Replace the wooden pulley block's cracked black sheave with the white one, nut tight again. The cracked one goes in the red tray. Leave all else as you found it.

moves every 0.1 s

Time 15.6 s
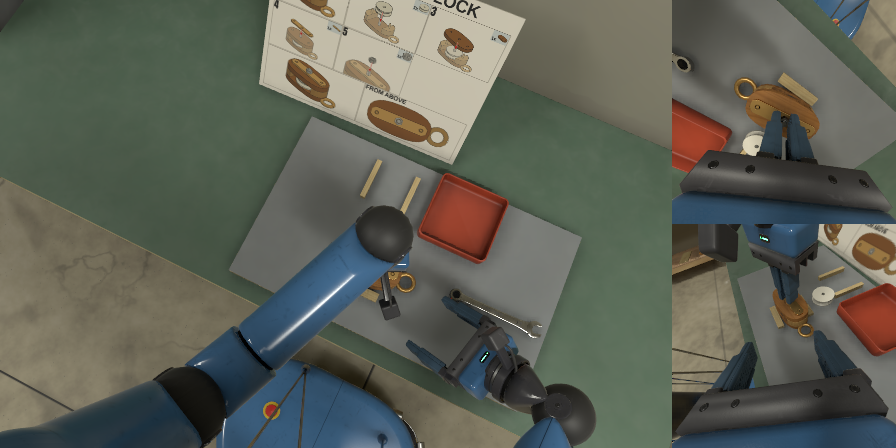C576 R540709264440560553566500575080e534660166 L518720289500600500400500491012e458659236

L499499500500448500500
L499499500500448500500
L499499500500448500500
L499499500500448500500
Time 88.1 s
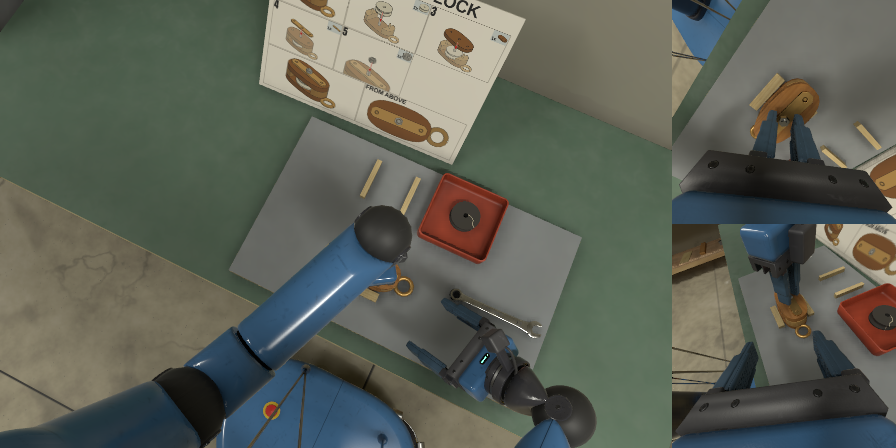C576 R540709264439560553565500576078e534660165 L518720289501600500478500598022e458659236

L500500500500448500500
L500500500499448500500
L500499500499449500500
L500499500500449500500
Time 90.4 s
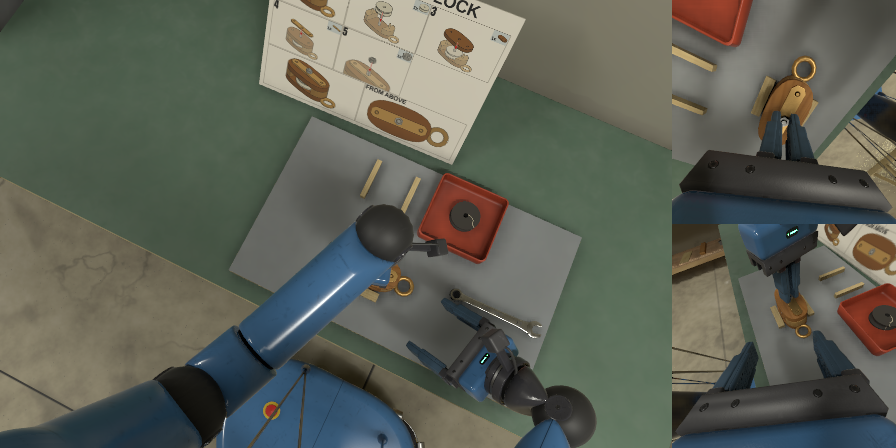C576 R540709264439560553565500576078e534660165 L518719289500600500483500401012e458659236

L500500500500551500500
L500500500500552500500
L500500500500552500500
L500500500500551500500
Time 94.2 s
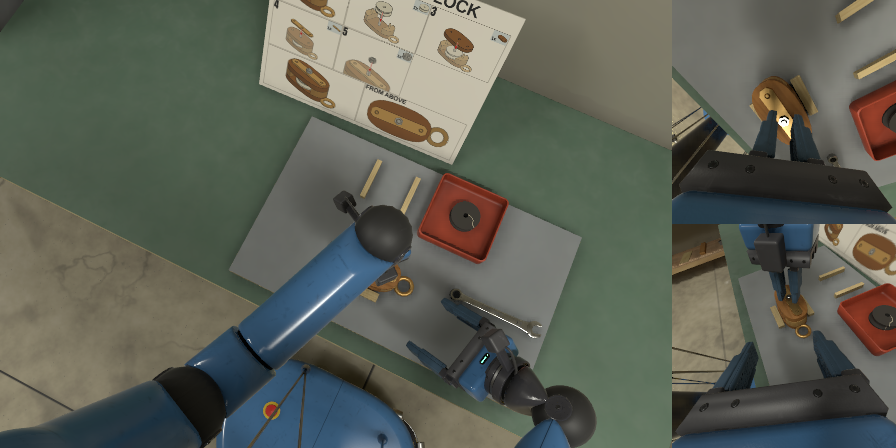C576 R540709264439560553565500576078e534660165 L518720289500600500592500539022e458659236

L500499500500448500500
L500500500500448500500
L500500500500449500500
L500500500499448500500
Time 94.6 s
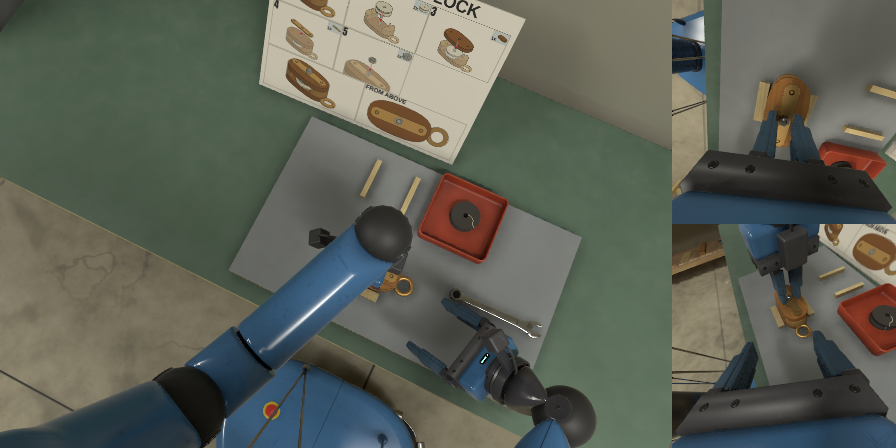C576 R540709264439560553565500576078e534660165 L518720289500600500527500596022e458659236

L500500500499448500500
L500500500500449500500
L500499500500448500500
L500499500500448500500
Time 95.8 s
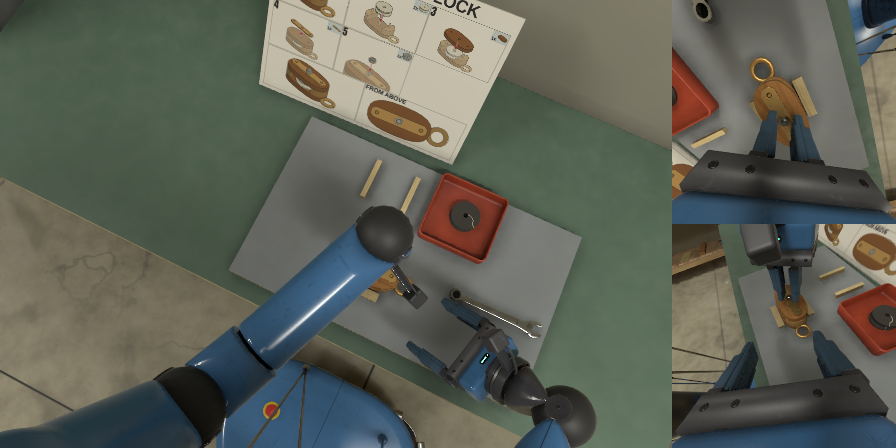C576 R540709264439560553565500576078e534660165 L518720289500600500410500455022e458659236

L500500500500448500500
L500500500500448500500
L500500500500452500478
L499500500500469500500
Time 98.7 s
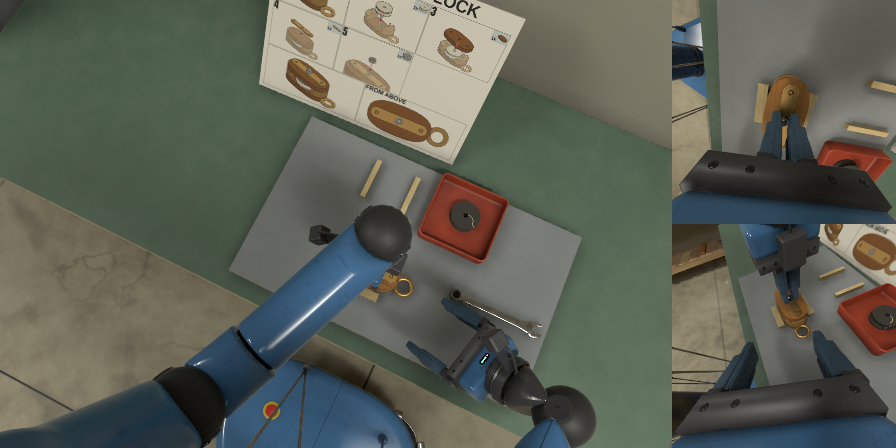C576 R540709264439560553565500576078e534660165 L518720289500600500550500587012e458659236

L500500500500551500500
L500500499500551500500
L500500499500550500500
L500500499500551500500
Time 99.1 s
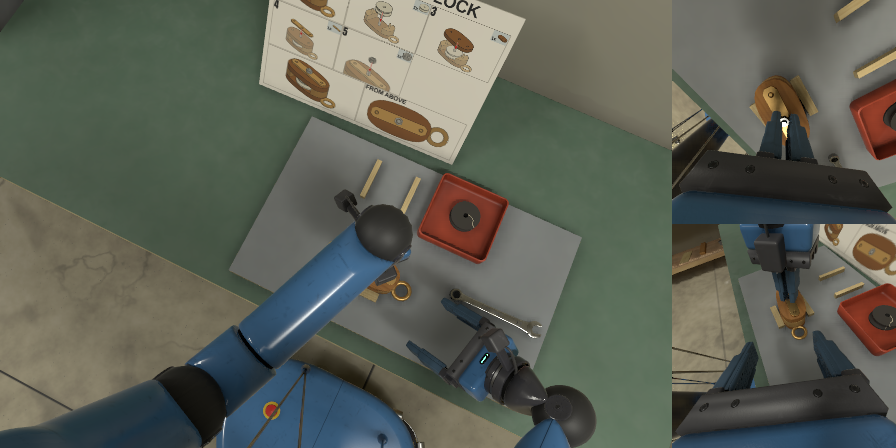C576 R540709264439560553565500576078e534660165 L518720289500600500593500537012e458659236

L500500499500548500500
L500500500500531500500
L500500500
hold
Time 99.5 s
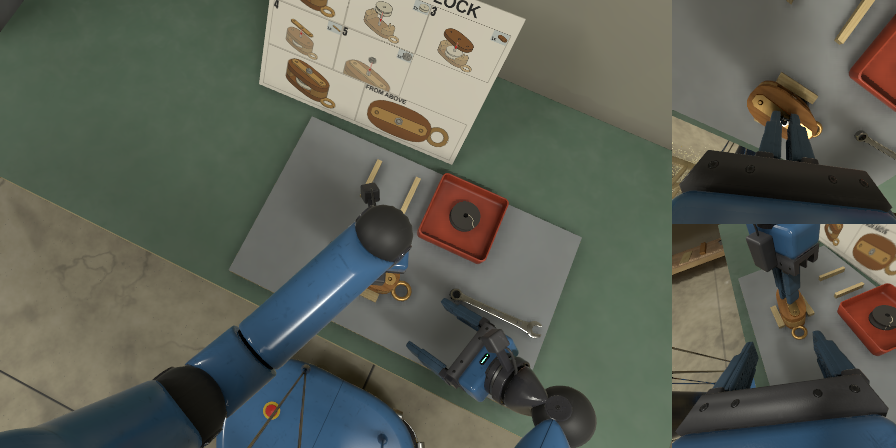C576 R540709264439560553565500576078e534660165 L518720289500600500600500492013e458659236

hold
R494501494500503500494 L500500500500501500514
R488503487499507500500 L500498500
R482505481499510500500 L502489499500497499500
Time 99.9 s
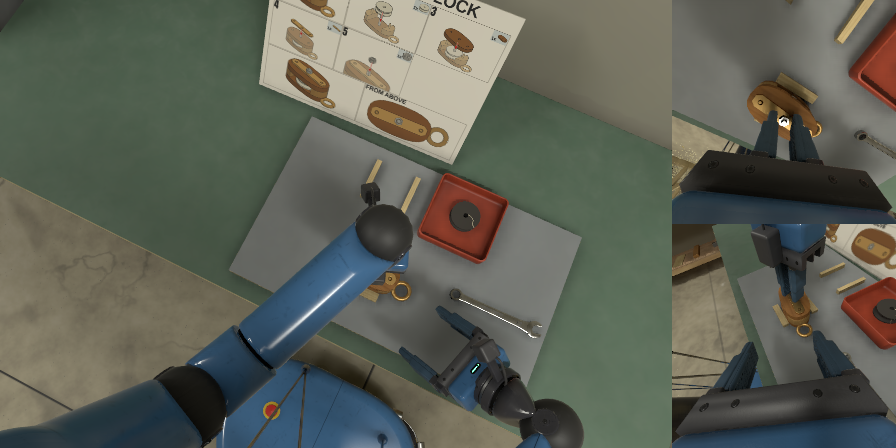C576 R536710260443560556571500571078e532659160 L518719289500600499600500492026e458659236

R478505478500512500500 L505480498499490499500
R482504481501510500500 L512485495497475497500
R488502486501507500500 L519496494496460494500
R494501494 L521502493493453494500
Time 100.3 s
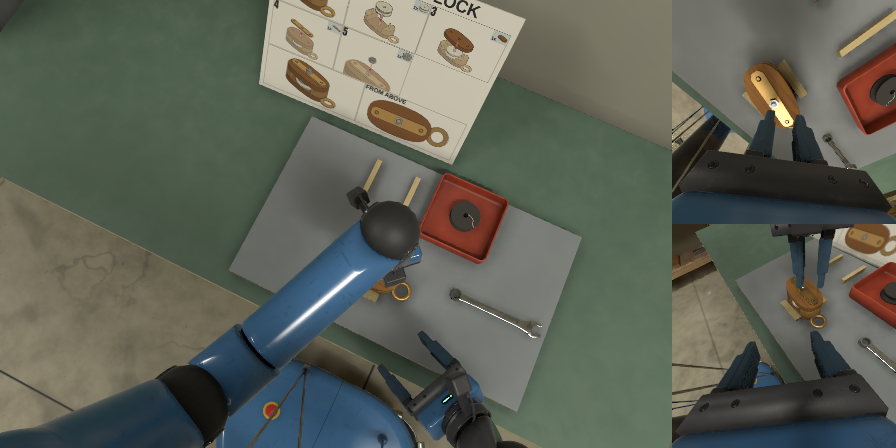C576 R529711252451560563579500561072e527655145 L524715287508600496592494538027e459658237

L523502493491452494500
L523502493490452495500
L522502493489451496500
L522500493488451496500
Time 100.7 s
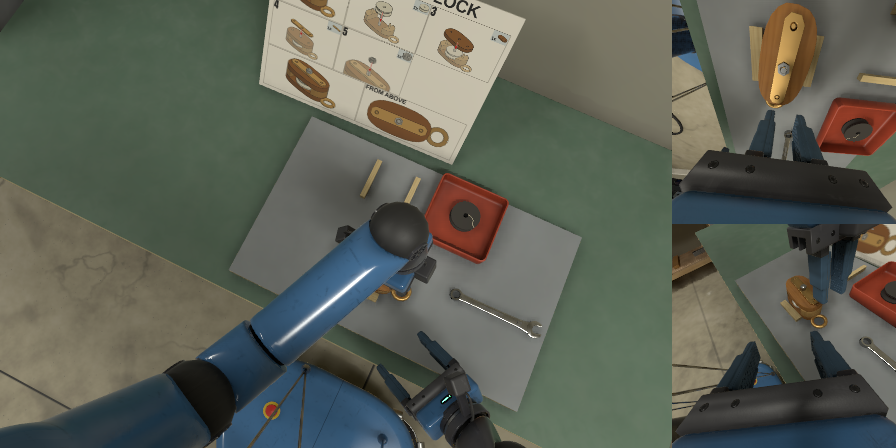C576 R529712253451560564579500561072e527654145 L534716284520598491541500591027e461658238

L522500492486452497500
R500500499 L522501491484453498500
L522501492483454498500
L522501493481454499500
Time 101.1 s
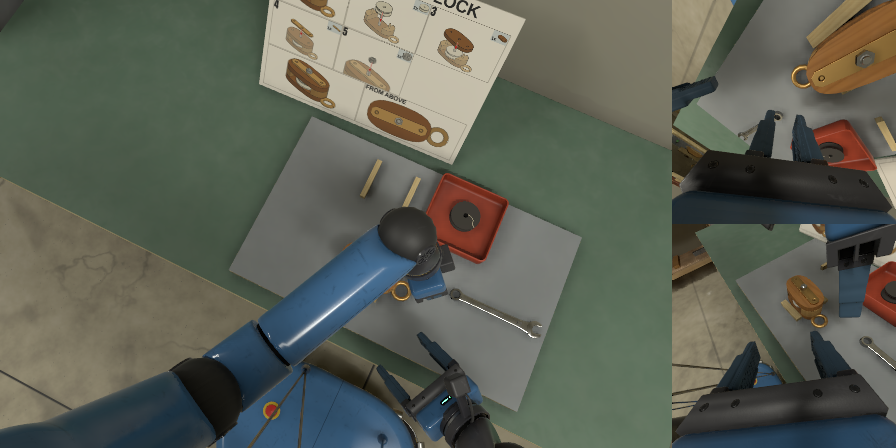C576 R529712253451560564579500561072e527654145 L544716280532594486471524593027e463657239

L522501493480454499500
L522501493479455500500
L521501492477456501500
L522500492476456501500
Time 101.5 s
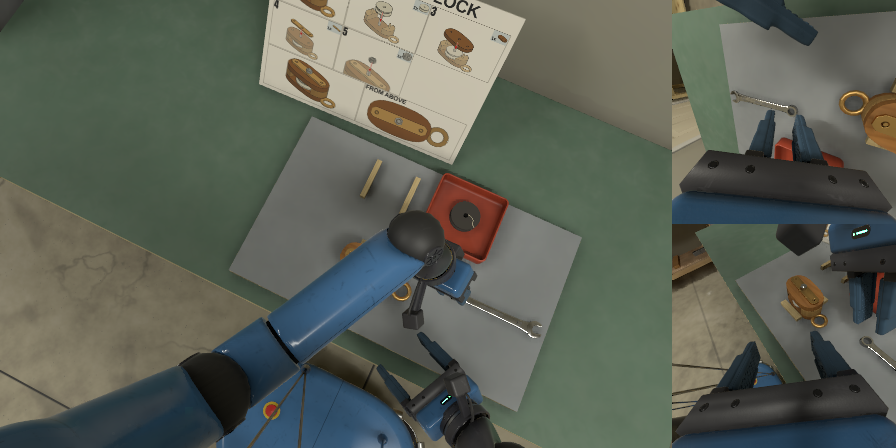C576 R529712253451560564579500561072e527654145 L554717277543588481422547541027e466656240

L522500492475457502500
L522500492473458503500
L522500493471459503500
L522500493470460503500
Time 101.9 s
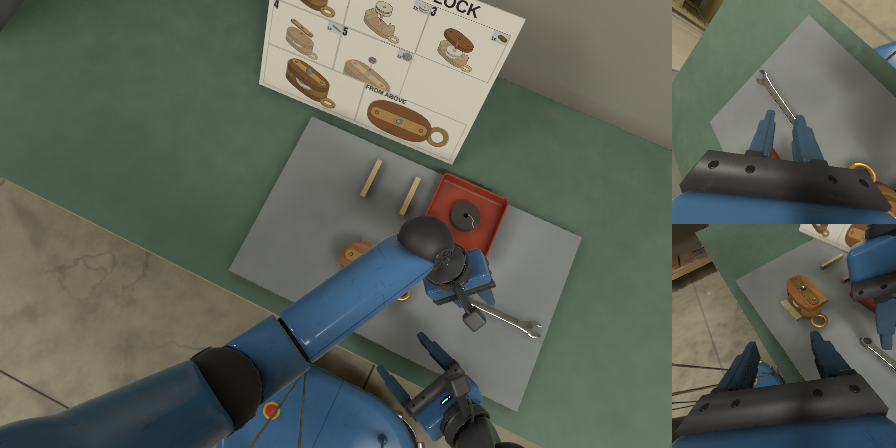C576 R529712253451560564579500561072e527654145 L563717274552582476415546474027e469655241

L521500493470461504500
L520500492470463505500
L519500493471467505500
L515500495476475504500
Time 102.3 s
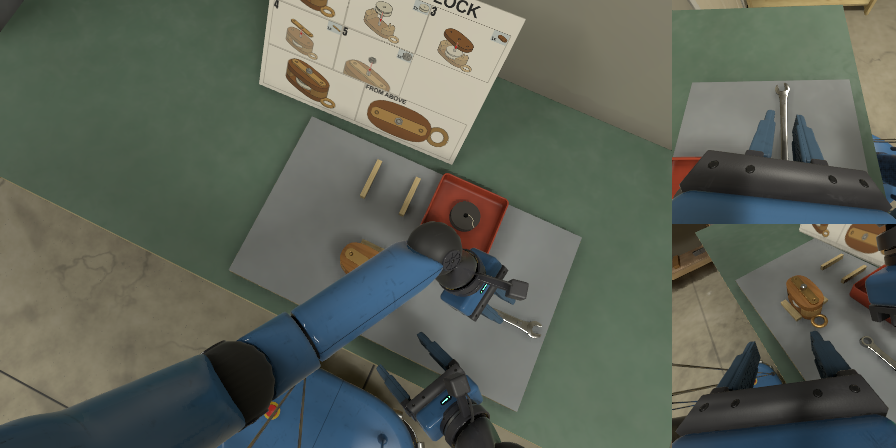C576 R529712253451560564579500561072e527654145 L573717270562573471448511415027e473654243

L510499497484483503500
L505499498492491501500
hold
hold
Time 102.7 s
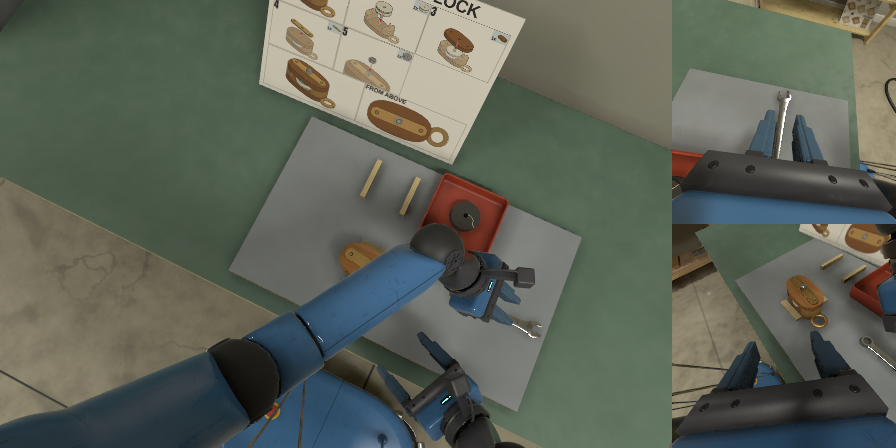C576 R529712253451560564579500561072e527654145 L575717270564571471458500409027e474653244

L500500500500500500500
hold
L500502500
L499510500
L499518501
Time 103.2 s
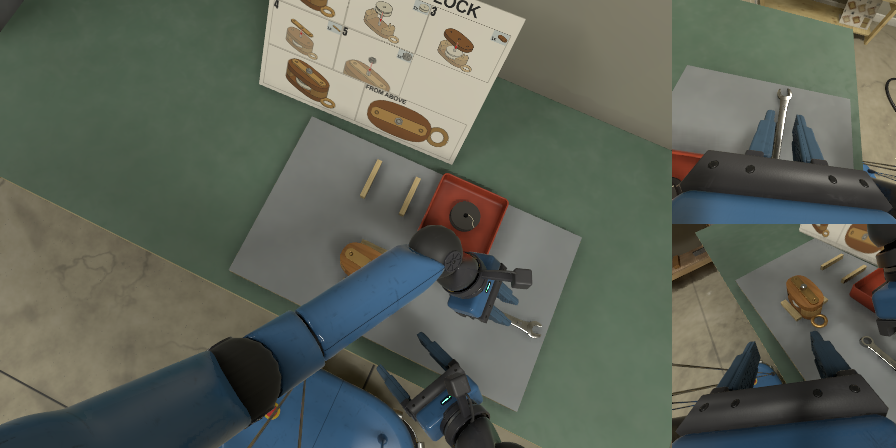C576 R529712253451560564579500561072e527654145 L575720270564571471458500409027e475653244

L500521501500499500500
L500519501
L499517500
L500514500
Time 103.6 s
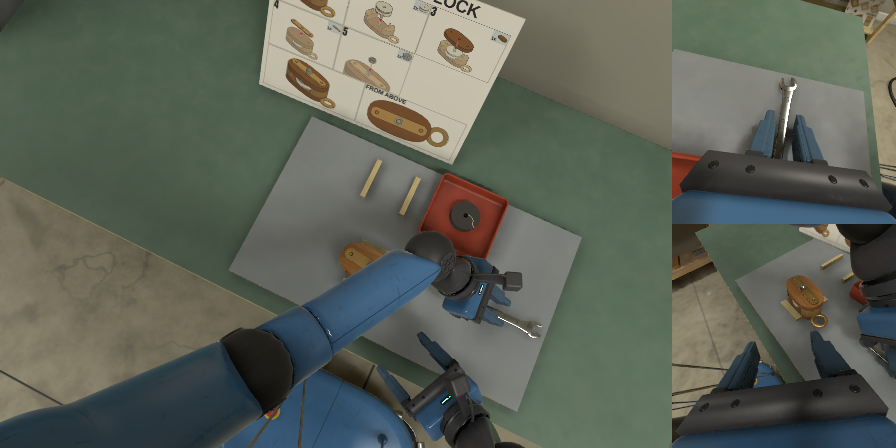C576 R529712253451560564579500561072e527654145 L575729270564571471459500409027e478651246

L500508500
hold
hold
L500500500500500500473
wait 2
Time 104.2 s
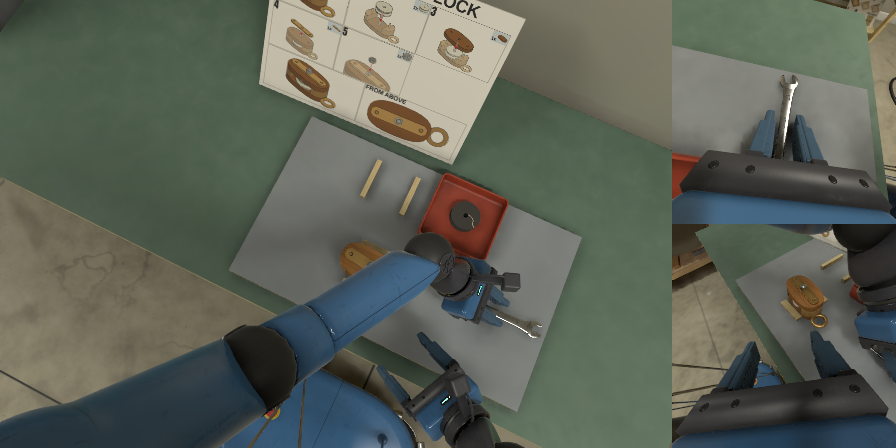C576 R529712253451560564579500561072e527654145 L575730270565571471459500409027e479650247

hold
hold
hold
hold
hold
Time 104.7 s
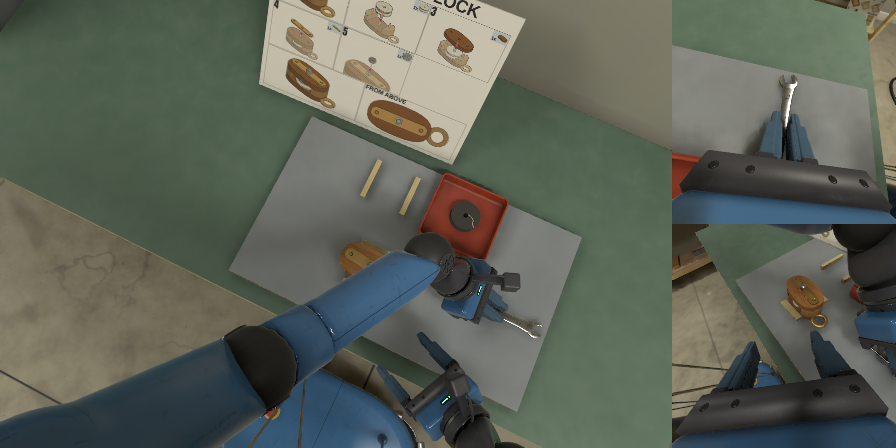C576 R529712253451560564579500561072e527654145 L575730270565571471459500409012e479650247

L500488500
L499474500
L491465501500497500500
L481463502500494500500
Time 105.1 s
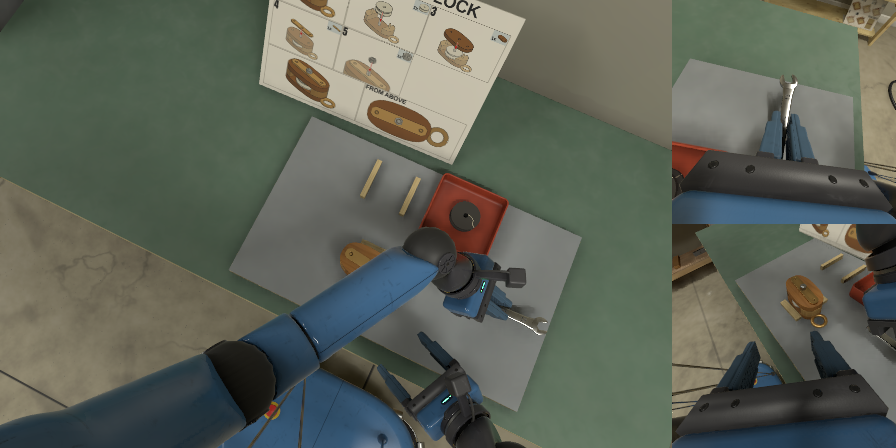C576 R529712253451560564579500561072e527654145 L574720270565571473461500408012e473654243

L466475503499489500500
L453490504499485499500
L447498504500483499500
L446500506500482500500
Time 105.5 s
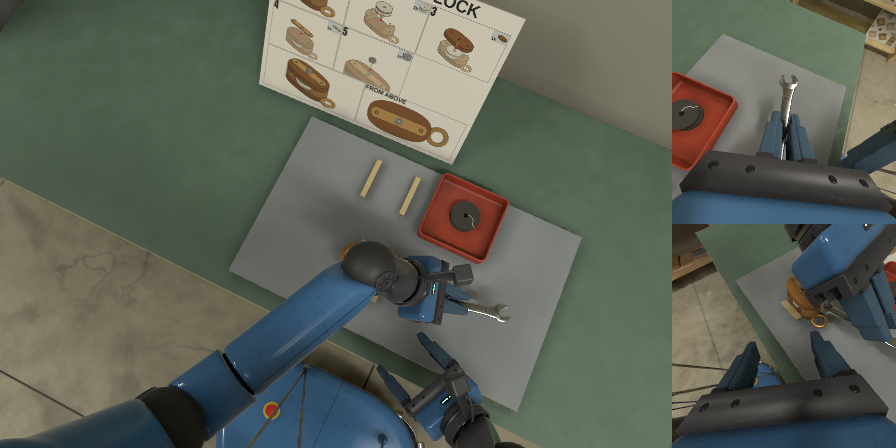C576 R529712253451560564579500561072e527654145 L555713272569571487481500402012e452660230

L446501506500482500500
R500500501 L446501506500482500500
R499501511499497500500 L446501506500482500500
R498502523499493499500 L446501506500482500500
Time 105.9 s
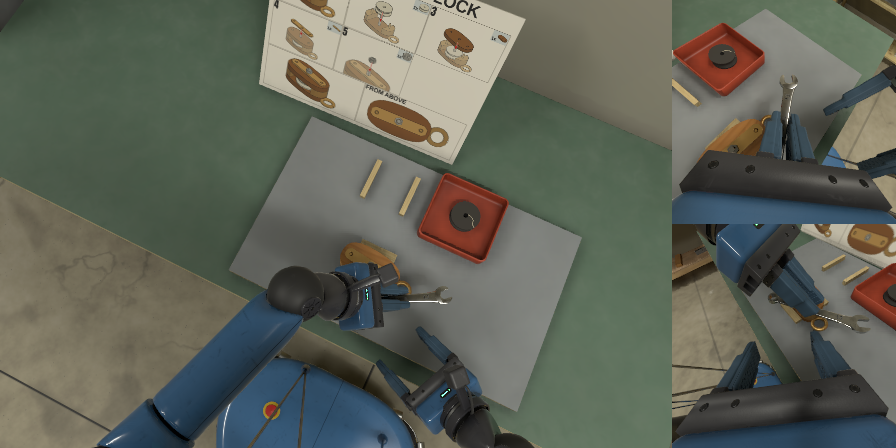C576 R528712256449560562577500564072e528655147 L527713275570571508512500401012e435660214

R498503534499489499500 L445501506500482500500
R497504542499487500500 L445502506500482500500
R497504545500486500500 L449502506500483500500
R497504543500486500500 L455503505500485500500
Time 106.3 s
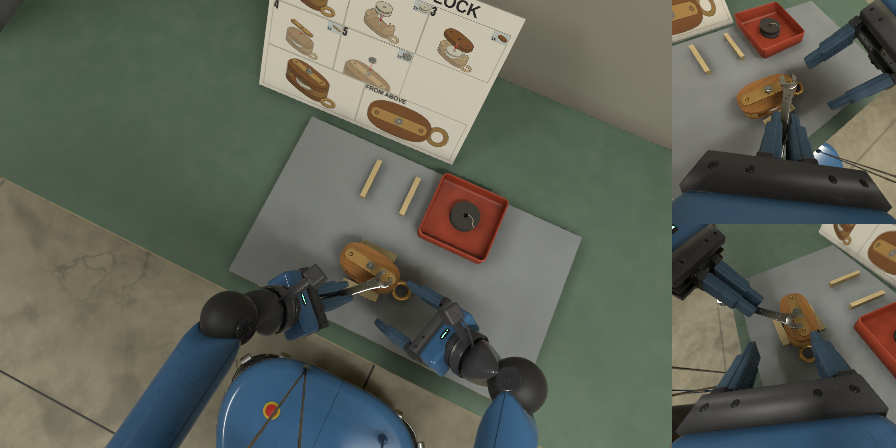C576 R527714275438561550563500578072e538660168 L504713277566571525537499407012e427655196

R497509536500489501500 L470507503501490500500
R496515527500492501500 L485512502501495501500
R493520516 L494510501
R491522509
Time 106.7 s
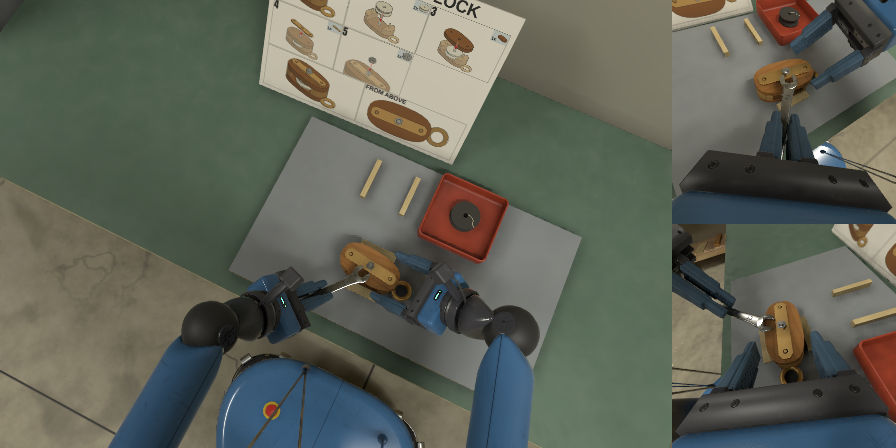C576 R524721285433560543555501584072e543660186 L498717278563571531543500410012e428653190

R489518507
R487511507
R492504505
R498501502
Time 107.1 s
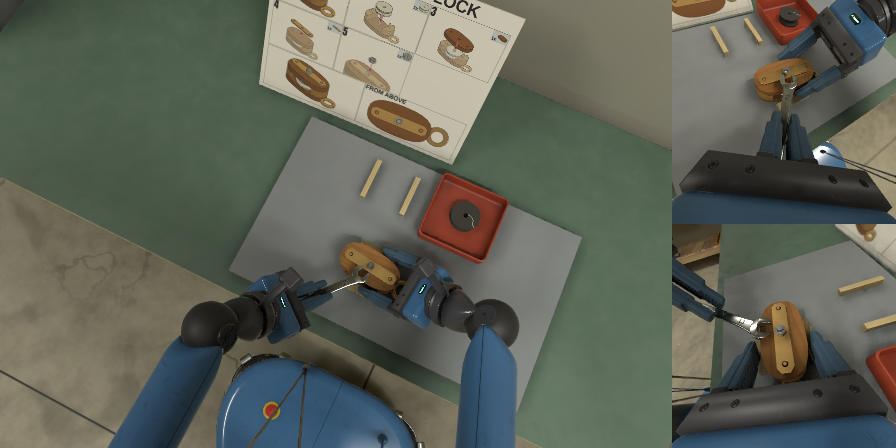C576 R520725288433560543555501584072e544660190 L498717278563571531543500410012e428653190

R500500500
R500500499500500500460
R500500499500500500460
R500499500500500500460
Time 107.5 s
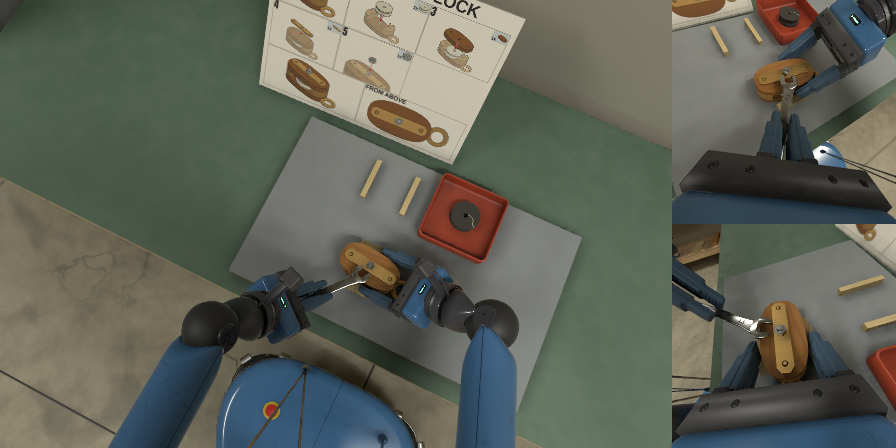C576 R520726288433560544555501584062e544660190 L498717278563571531543500410012e428653190

R500499500500500500460
R500500499500500500490
R500500499500500500490
R500500499500500500490
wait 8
L502501501500500499500
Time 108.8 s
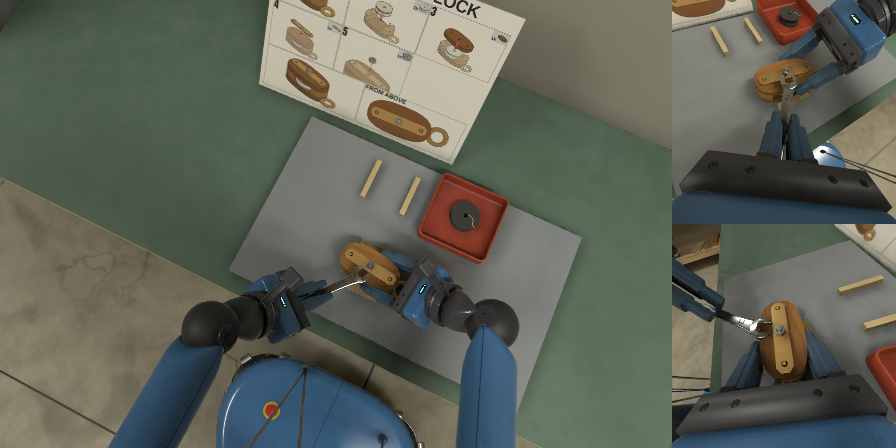C576 R520726288433560544555501583058e544660190 L498717278563571531543500410012e428653190

L504503503
L505502505
L506500505
L506499505500499500500
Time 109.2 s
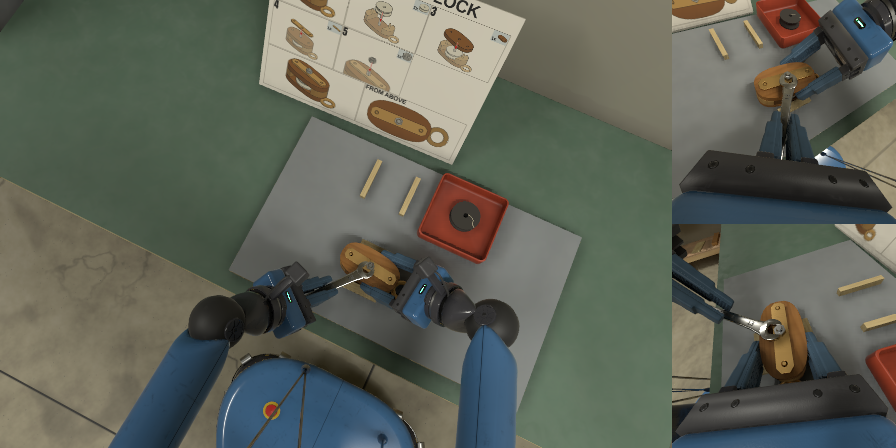C576 R520726288433560544555501583058e544660190 L500718280564571530543500410012e429654193

L505499504
hold
hold
hold
hold
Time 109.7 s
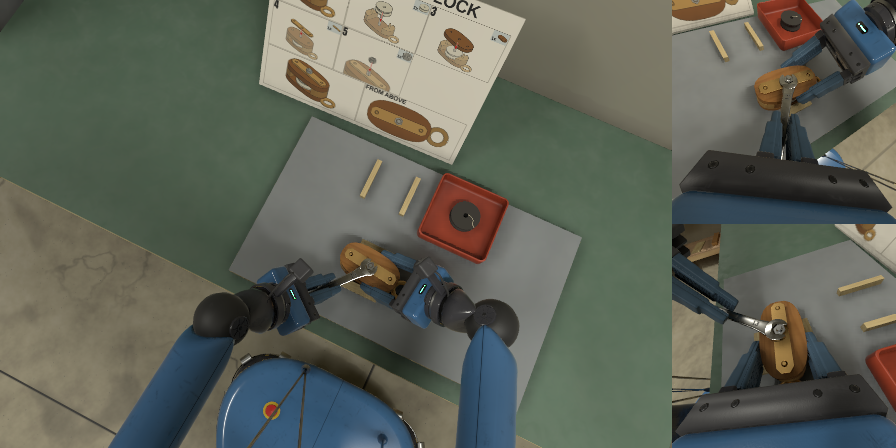C576 R520726288433560544555501583058e544660190 L502718281564571531544500410012e429655194

L499500502500504500500
L498500505500509500500
L497499508500513500500
L497499510500516500500
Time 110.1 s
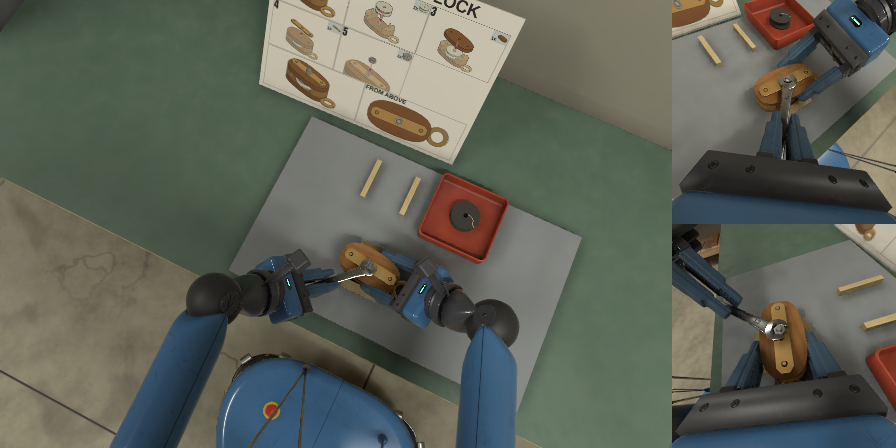C576 R520726288433560544555501583058e544660190 L501718283568571520529499404012e434657197

L497499512500517500500
L497499513501517500500
L498500513501518500500
L499500513501518500500
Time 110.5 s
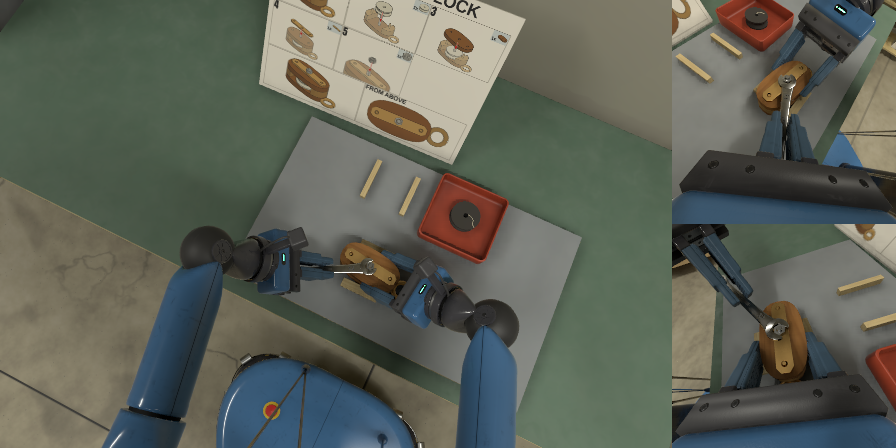C576 R520726288433560544555501583058e544660190 L500718288571571500501499400012e440660210

L501500513501518500500
L501499513501517500500
L502499513501517500500
L503499513501518500500
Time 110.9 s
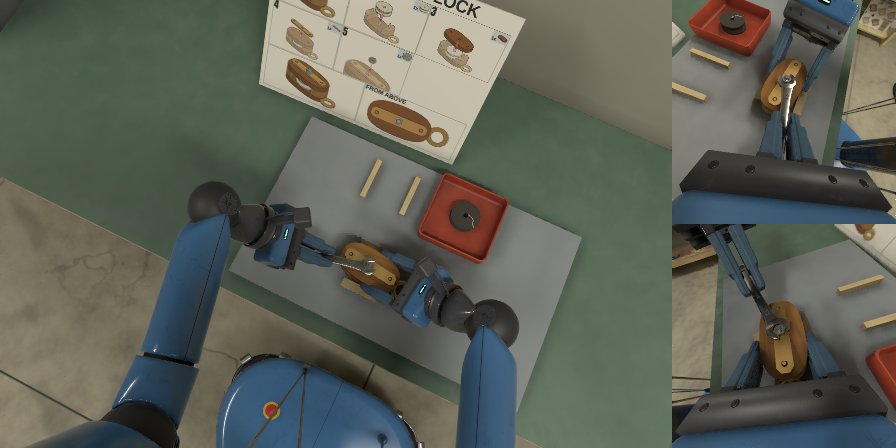C576 R520726288433560544555501583058e544660190 L500718293568570480473499404012e444661226

L504499512501518500500
L505499512501518500500
L506499512501518500500
L507499511501518500500
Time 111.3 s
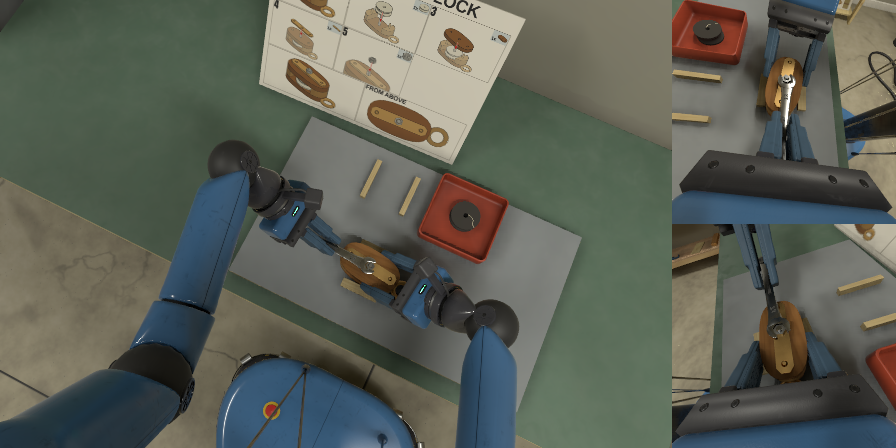C576 R520726288433560544556501583058e544660190 L501718297561571464450499413012e448659243

L507500510501517500500
L507500509501516500500
L507499508501513500500
L506499506501510500500
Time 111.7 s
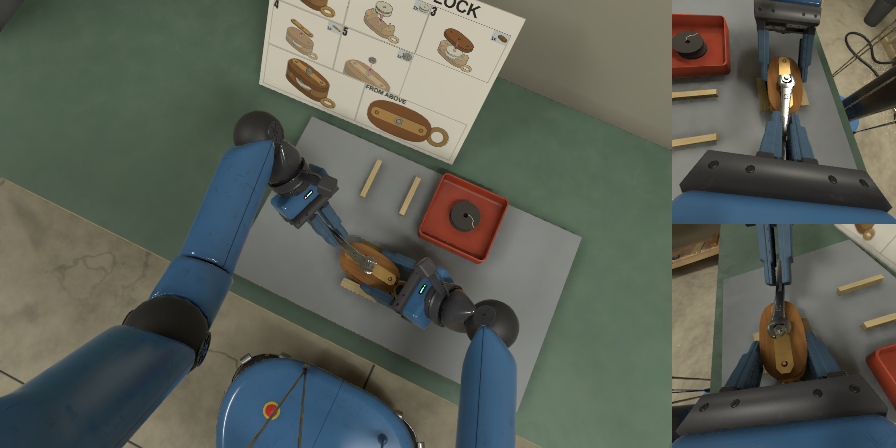C576 R520726288433560544556501583058e544660190 L504718301550571450430499429012e453654256

hold
hold
L502499501500500499500
hold
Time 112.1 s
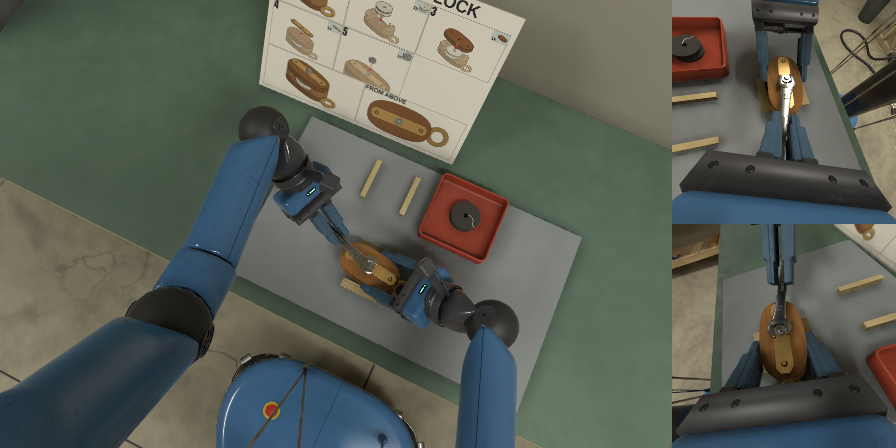C576 R520726288433560544556501583058e544660190 L504718302548570448428499431012e454653259

hold
L500499498501494500500
L497499496501489500500
L497500496500491499500
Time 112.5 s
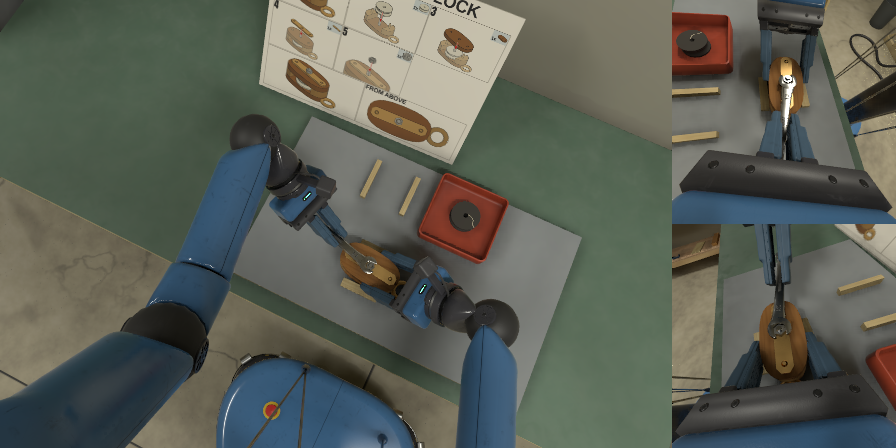C576 R520726288433560544555501583058e544660190 L504718301553571454435499424012e452655254

L498500499
L494500503
L489499505500499501500
L488499501500494500500
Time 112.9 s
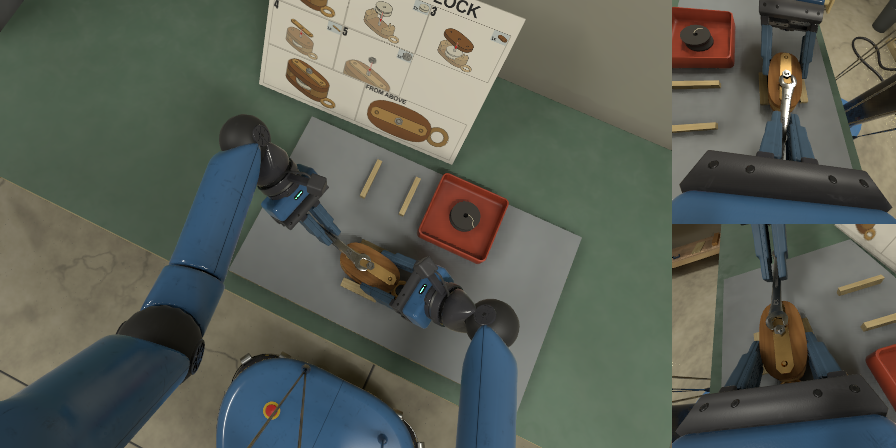C576 R520726288433560543555501583058e544660190 L500718302555571455437499422012e451655253

L488499494501487500500
L489499484501478500500
L491498477500470500500
L494498473500466500500
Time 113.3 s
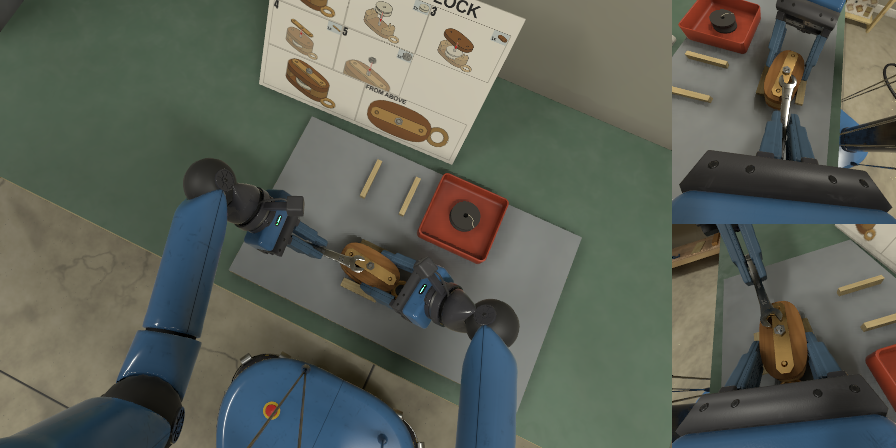C576 R520726288433560544555501583058e544660190 L496718294567571479470500405012e445660233

L497499472500465499500
L500500472500465499500
L503500473500466500500
L504499478500473500500
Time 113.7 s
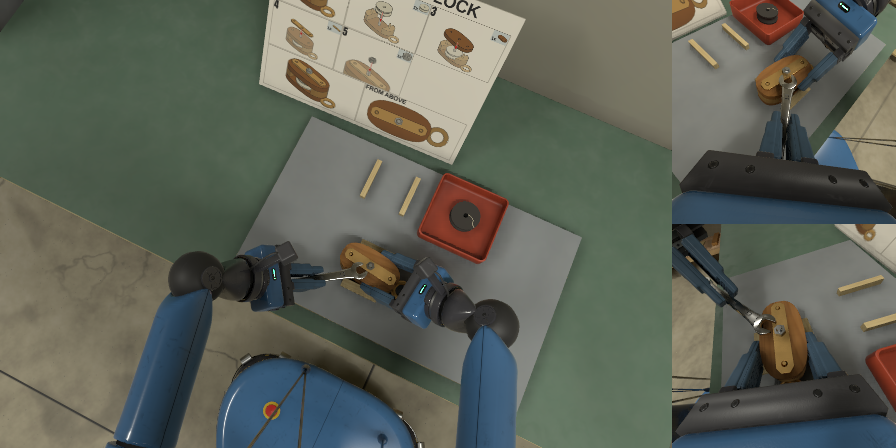C576 R520726288433560544555501583058e544660190 L496717282568571515522500402012e439658201

L503499485500481499500
L501500493500490499500
hold
hold
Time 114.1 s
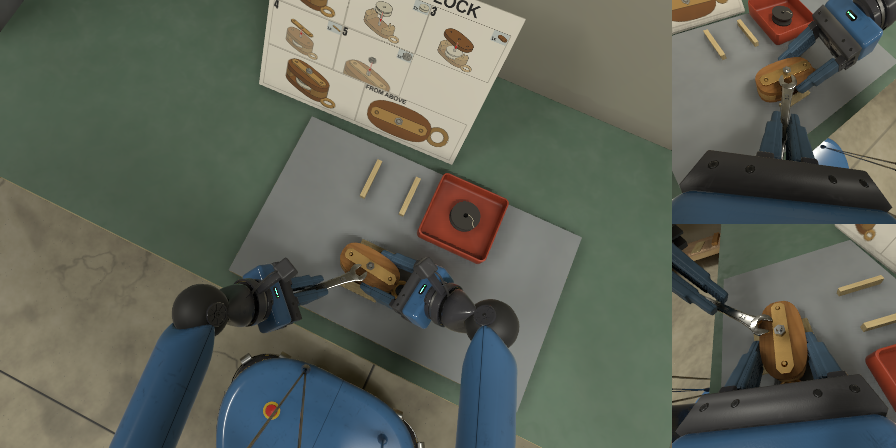C576 R520726288433560544555501583058e544660190 L497717280567571524534499406012e434655192

L504501501
L507501502501502501500
L507501503
L506500504
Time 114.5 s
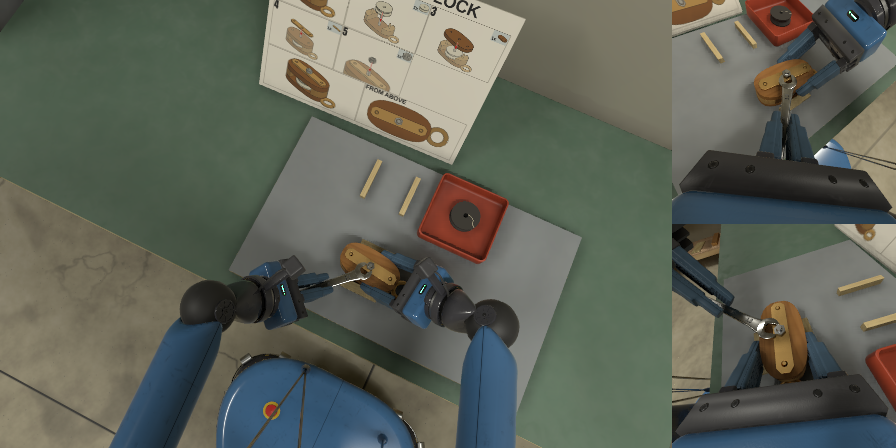C576 R520726288433560544555501583058e544660190 L499718281566571524533501406012e433656194

L506500504
L505500503
L504499502
hold
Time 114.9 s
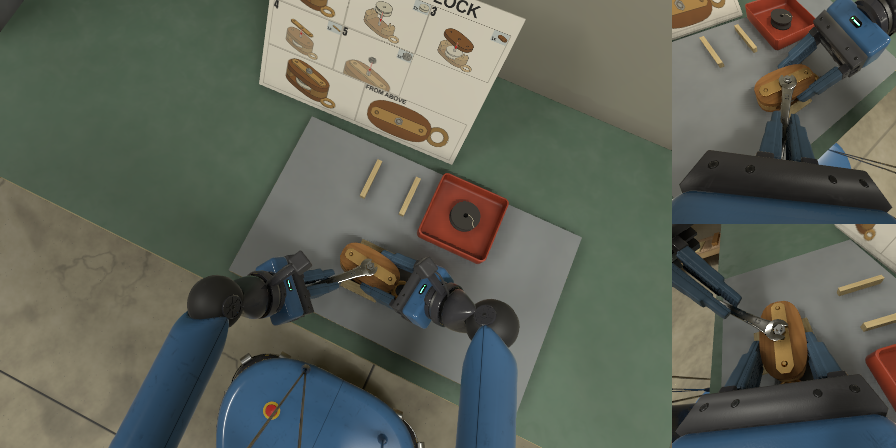C576 R520726288433560544555501583058e544660190 L501718283566571523533500406012e433656197

hold
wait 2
L499499502500504499500
L498499504500509499500
L497500507500513500500
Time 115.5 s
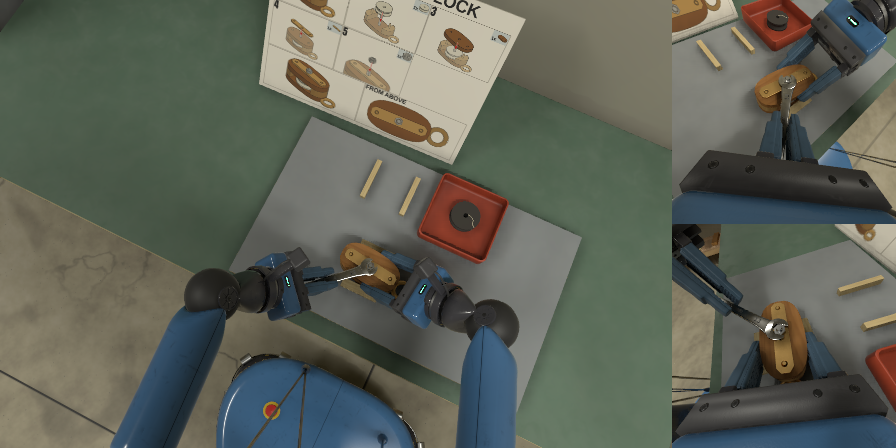C576 R520726288433560544555501583058e544660190 L501718283569570519527500404012e435657199

L497500510500517501500
L498499513500519501500
L498499514501518501500
L499500514501518500500
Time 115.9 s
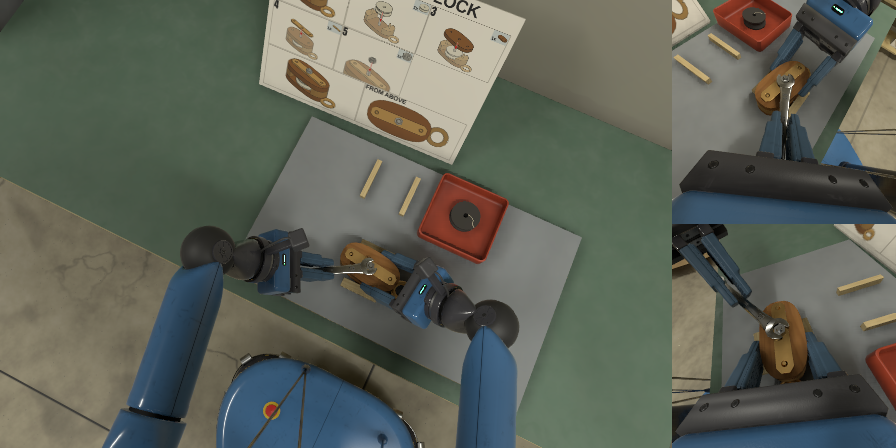C576 R520726288433560544556501583058e544660190 L500718288571571499500499400012e441660212

L501500514501518500500
L502499514501518500500
L503499514501518500500
L504499514502518500500
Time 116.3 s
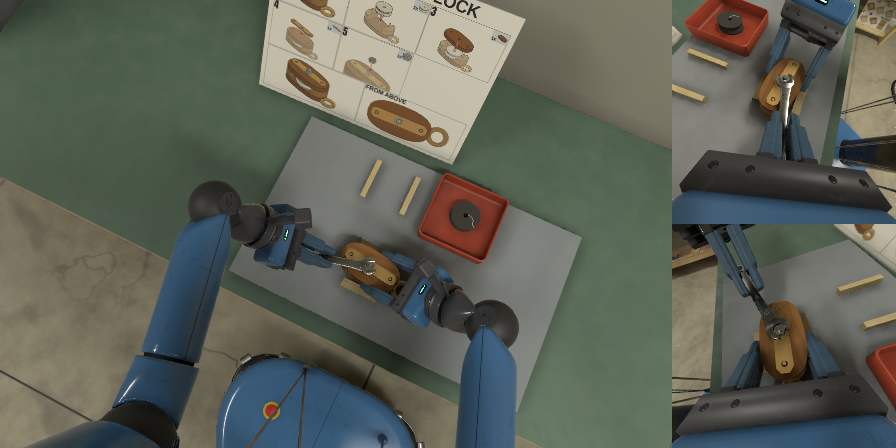C576 R520726288433560544556501583058e544660190 L500718292568571482475499403012e445661228

L505499514502519500500
L506499514501519499500
L507499513501518499500
L508499513502518500500
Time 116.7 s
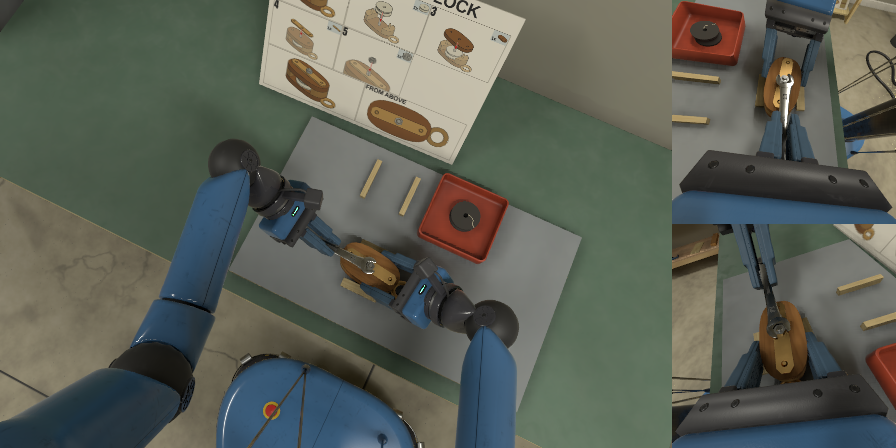C576 R520726288433560544556501583058e544660190 L502718297559570461446499416012e449658245

L509499512502518500500
L509499511501518499500
R499499500 L510499510501517499500
L509499508502514499500
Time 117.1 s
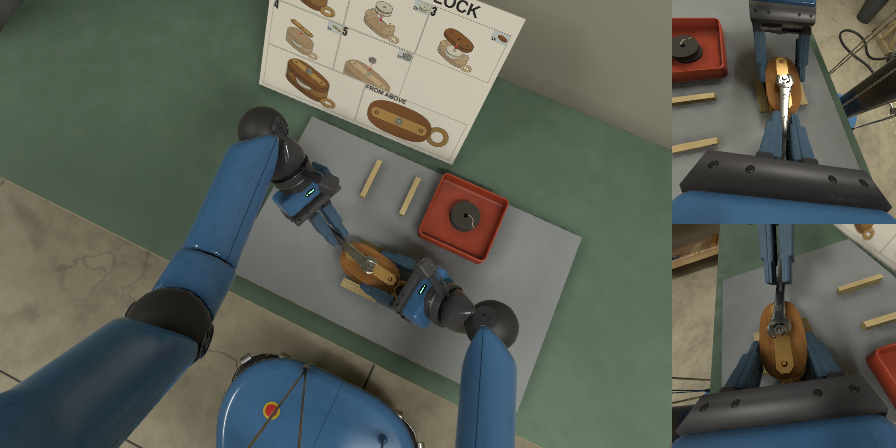C576 R520726288433560544556501583058e544660190 L504718301546570446425499434012e455652260

L508499506501510499500
L506499504501505499500
hold
hold
